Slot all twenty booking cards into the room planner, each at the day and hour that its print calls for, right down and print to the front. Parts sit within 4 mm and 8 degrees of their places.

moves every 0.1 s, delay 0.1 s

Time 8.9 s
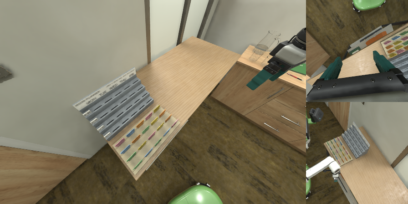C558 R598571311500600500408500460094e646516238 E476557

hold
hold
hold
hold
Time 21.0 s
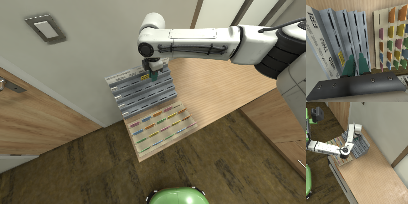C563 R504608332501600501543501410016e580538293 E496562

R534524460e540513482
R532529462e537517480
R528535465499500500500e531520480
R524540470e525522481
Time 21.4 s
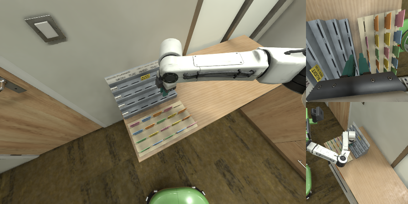C563 R517620316500600501543500410016e595545284 E496562

R518541478
R511538486
R505528493
R502518498
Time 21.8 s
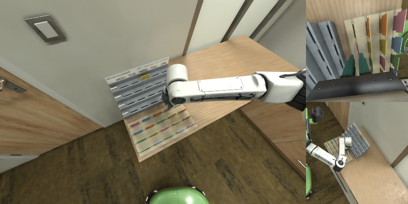C563 R523636310500600500543500410016e600554279 E496562

R501508500
hold
hold
R500508500
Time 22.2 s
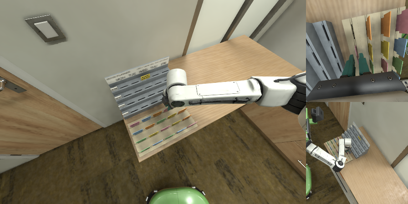C563 R523638310500600500543500410016e599556279 E496562

R499516500500500501500
R499517500
R500511499
R500506500
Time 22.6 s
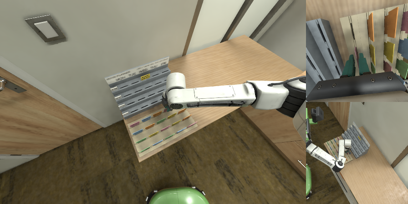C563 R523644310500600500543500410016e598559278 E496562

R500502500
hold
R500499499500500500484
hold
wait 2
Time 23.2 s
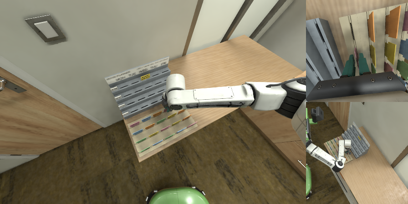C563 R523645310500600500543500410016e598560278 E496562

hold
hold
hold
hold
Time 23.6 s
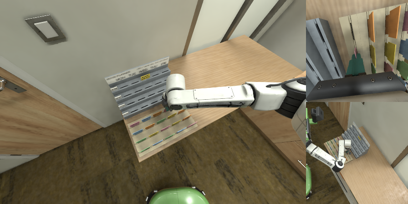C563 R523645310500600500543500410001e598560278 E496562

R500484500
R500468501e505479505
R502459506
R502460511
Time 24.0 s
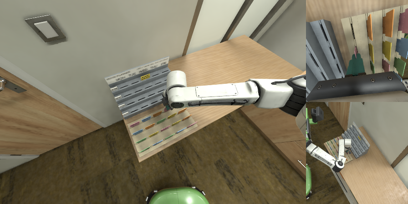C563 R523638310500600500543500410001e600556279 E496562

R503465521
R504471530
R505480537
R506488540
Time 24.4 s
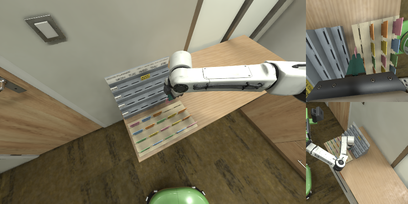C563 R524622320500600500543500410001e599545282 E496562

R506495542e486492510
R506499542
R506504541
R505508537
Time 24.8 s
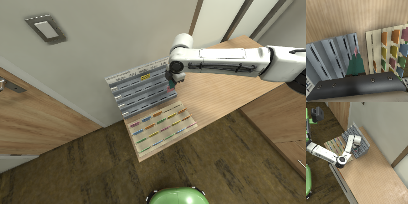C563 R527621338500600499543500410001e592544286 E496562

R503509524
R502508510
R501505503
hold
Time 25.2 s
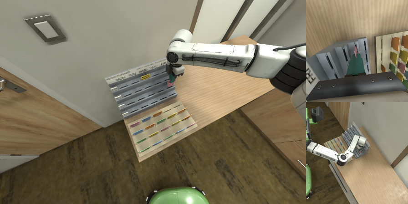C563 R528624346499600499543500410001e588546288 E496562

hold
hold
R500505499
R500512499
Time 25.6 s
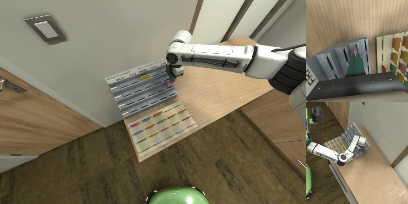C563 R528625347500600500543500410001e588546288 E496562

R500520500e496507500
R500524500
R500521500
R500515500
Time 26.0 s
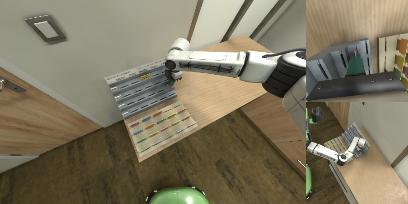C563 R528634346500600500543500410001e586550288 E496562

R500508500
R500504500500501500515
R500502500
hold
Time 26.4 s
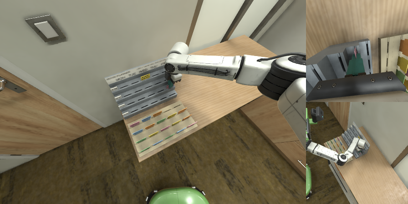C563 R528636347500600500543500410001e586552288 E496562

hold
hold
hold
hold
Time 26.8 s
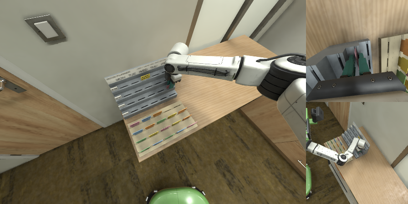C563 R528637347500600500543500409016e586552288 E496562

hold
R500486500
R499473497
R493468485
R487474471e512486498
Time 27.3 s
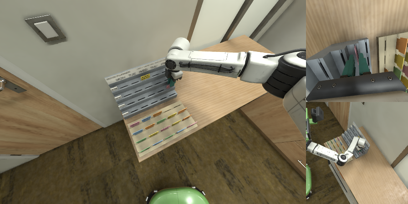C563 R527628344500600500542500409016e589548287 E496562

R481486461e509491498
R479499456
R478508453
R478512453
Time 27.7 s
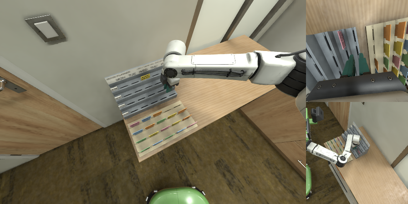C563 R520625329500600500542500409016e592546286 E496562

R478515454
R479517456500499500500e493515499
R481518460e491514500
R484518465
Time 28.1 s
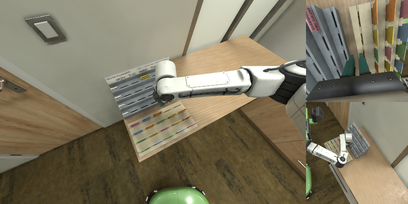C563 R509633308500600500543500410016e590554285 E496562

R489516477
R495511489
R499506497
hold
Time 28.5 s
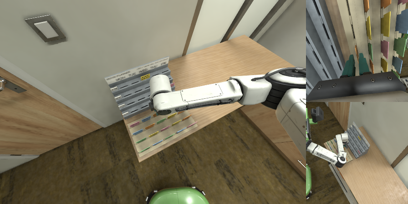C563 R506638302500600500543500410016e588558284 E496562

hold
hold
R500508500
R500517500
R499517500
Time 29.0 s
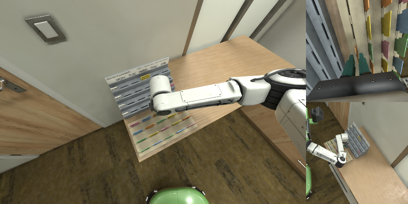C563 R506640302500600500543500410016e588560284 E496562

R499512500
R500506500
hold
hold
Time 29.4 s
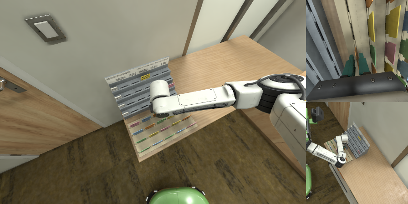C563 R506645302500600500543500410016e587562283 E496562

R500499500500500500484
hold
hold
hold
hold
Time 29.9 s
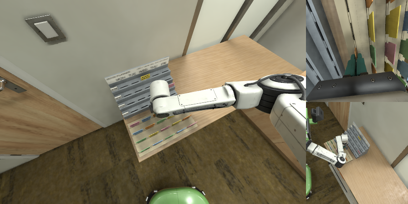C563 R506645302500600500543500410002e587562283 E496562

hold
hold
hold
R500484500
R500468500
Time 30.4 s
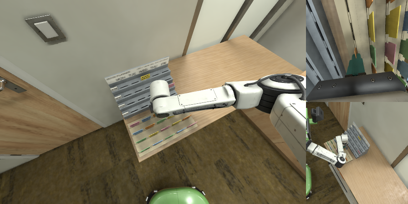C563 R506644302500600500543500410001e587562283 E496562

R499459504
R497459508e500474509
R495461516
R493466523
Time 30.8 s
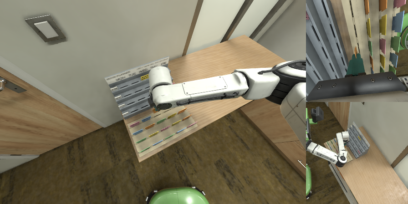C563 R505625306500600500543500410001e588551287 E496562

R491473530
R489480535
R488489538
R488498539e478493509
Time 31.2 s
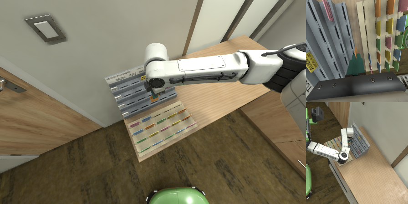C563 R502617318500600500543500410001e584546290 E496562

R490509535
R492518529
R495519516
R498513506
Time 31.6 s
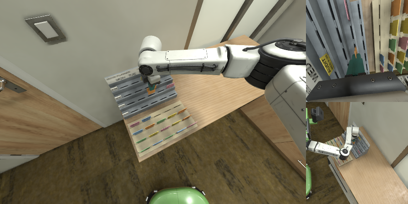C563 R498622332500600499543500410001e574546293 E496562

R500507500
hold
hold
hold
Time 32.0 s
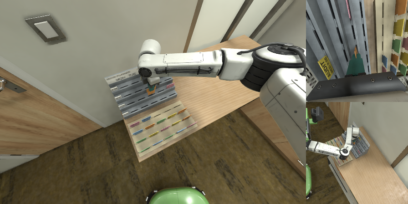C563 R498624332500600500543500410001e573548293 E496562

R500505500
R501512500
R500520499
R500524499
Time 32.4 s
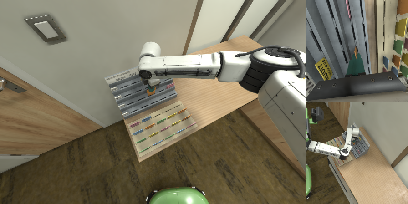C563 R498629332500600500543500410001e572551293 E496562

R500524500
R500515500
R500508500
R500504500500501500515
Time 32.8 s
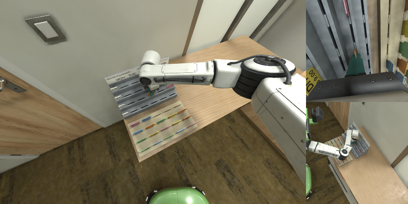C563 R498636332500600500543500410001e571555292 E496562

hold
hold
hold
hold
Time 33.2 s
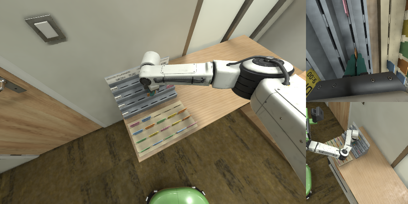C563 R498637332500600500542500409012e571556292 E496562

hold
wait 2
R500486500e502489503
R499473497e505483504
R497468485e509482503
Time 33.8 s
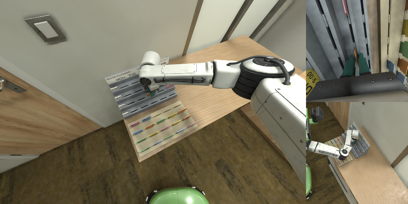C563 R498633332500600500542500409016e572552292 E496562

R495474470
R493487458
R491503451
R490516449
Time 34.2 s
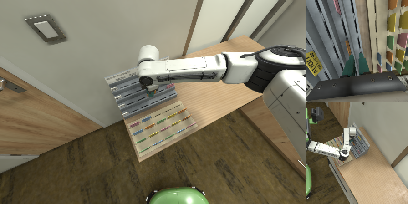C563 R496624321500600500542500409016e575550292 E496562

R491521451e498516496
R491522456
R493521463500499500500
R496517476
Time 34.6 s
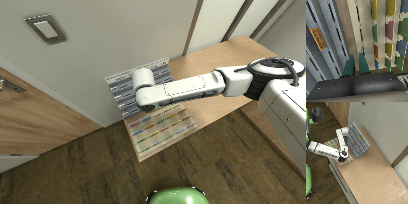C563 R491633299500600500542500409016e575558290 E496562

R498512489
R499507497
hold
hold
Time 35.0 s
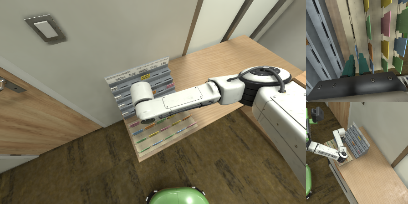C563 R490638294500600500543500410016e574561289 E496562

hold
R500508500
R500516500
R500517499
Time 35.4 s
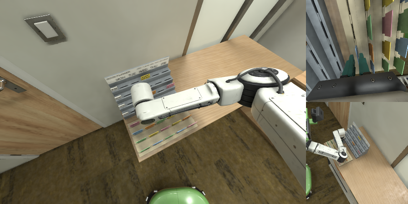C563 R490641294500600500543500410016e574563288 E496562

R500512499
R500506500
hold
hold
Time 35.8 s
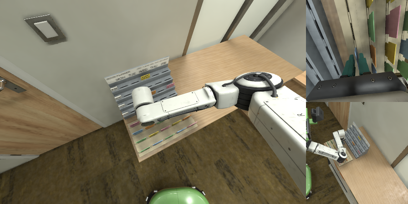C563 R490645294500600500543500410016e573565287 E496562

R501499499500500500484
hold
R500500500
hold
hold
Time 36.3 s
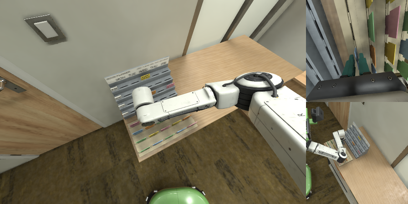C563 R490645294500600500543500410011e573565287 E496562

hold
hold
hold
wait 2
R500483500
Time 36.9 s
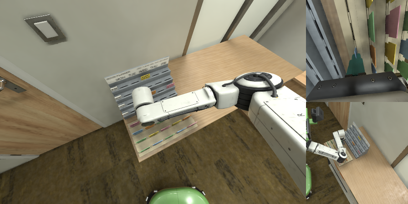C563 R490645294500600500543500410001e573565287 E496562

R500467501e503480507
R502455504
R503452508
R507450516
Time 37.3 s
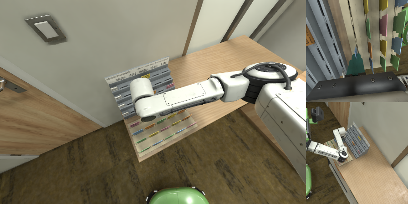C563 R491628296500600500543500410001e576555290 E496562

R510452525
R514457534
R517465541e511473502
R520473547e510476501
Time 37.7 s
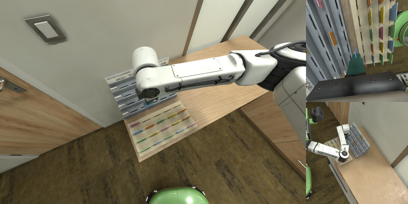C563 R495611307500600500543500410001e579546292 E496562

R520479549e505483501
R521485551e502488501
R522490553e500491501
R522495554500501500500e496493502
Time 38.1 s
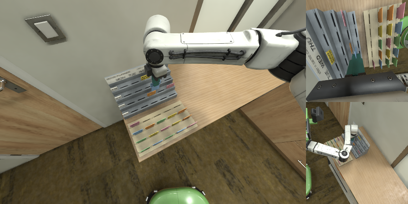C563 R504603328500600500543500410001e582538292 E496562

R522499553
R522502553
R521504551
R519507546
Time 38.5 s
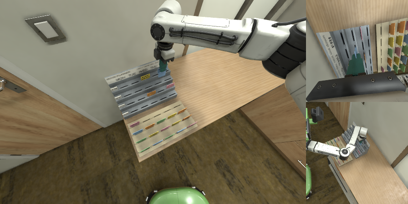C563 R515603353500600499542499409001e577537294 E496562

R515508537e479501506
R510508523
R504507511
R501506503
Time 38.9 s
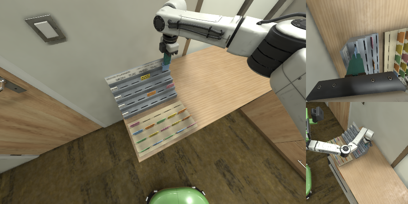C563 R520607364500600499542499409001e570538295 E496562

hold
hold
hold
R500505500
R500512500
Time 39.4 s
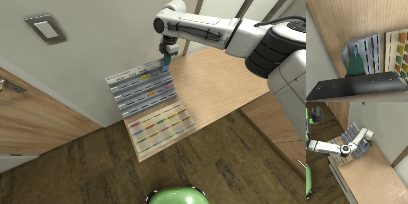C563 R520608365500600500542500409001e570539295 E496562

R500520500
R499524499
R500522499
R500515500
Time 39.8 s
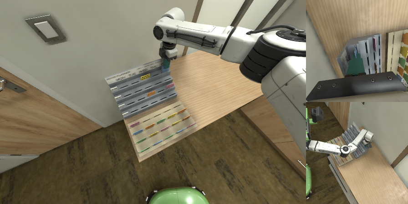C563 R520615365500600499542499409001e569543295 E496562

R500508500501500500500
R500504500501500500515
hold
hold
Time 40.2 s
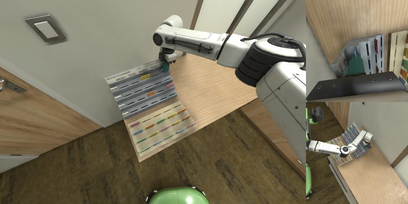C563 R520619365500600500542500409001e568546295 E496562

hold
hold
hold
hold
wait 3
